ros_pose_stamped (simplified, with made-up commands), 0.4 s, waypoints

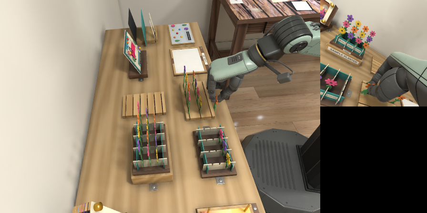R 486 195 134, 12 2 -99, 99 7 12, 0, tips 19 49 148, 23 64 150, 8 53 77, -13 50 70. Base. Camera 532 702 658, 18 -63 -75, -98 -21 -6
pose: {position: {x: 0.4859, y: 0.1952, z: 0.1337}, orientation: {x: 0.680, y: 0.731, z: 0.048, w: 0.038}}
gripper: {position: 0.0000}
thumb: {thumb_x: 0.0195, thumb_y: 0.0490, thumb_z: 0.1479}
index: {index_x: 0.0225, index_y: 0.0642, index_z: 0.1500}
middle: {middle_x: 0.0082, middle_y: 0.0532, middle_z: 0.0771}
ring: {ring_x: -0.0133, ring_y: 0.0498, ring_z: 0.0698}
base: {forward: 0.0000, left: 0.0000, turn_left: 0.000}

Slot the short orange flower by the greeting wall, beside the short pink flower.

pose: {position: {x: 0.4707, y: 0.2472, z: 0.1157}, orientation: {x: 0.679, y: 0.732, z: 0.048, w: 0.034}}
thumb: {thumb_x: 0.0214, thumb_y: 0.0628, thumb_z: 0.1427}
index: {index_x: 0.0247, index_y: 0.0504, index_z: 0.1448}
middle: {middle_x: 0.0082, middle_y: 0.0539, middle_z: 0.0757}
ring: {ring_x: -0.0134, ring_y: 0.0523, ring_z: 0.0677}
base: {forward: -0.0001, left: 0.0000, turn_left: 0.000}
